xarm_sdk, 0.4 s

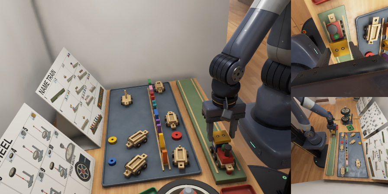R 298 114 96, 1 0 -100, 100 2 1, 57. Base. Camera 518 661 601, -1 -85 -52, -99 7 -10
arm.set_servo_cartesian([298.4, 113.8, 96.0, 179.7, 0.0, 91.4])
arm.set_gripper_position(444)
base.move(0.0, 0.0, 0.0)

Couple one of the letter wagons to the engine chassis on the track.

arm.set_servo_cartesian([322.6, 114.5, 125.5, 179.7, 0.0, 89.6])
arm.set_gripper_position(328)
base.move(0.2, -0.2, 0.0)
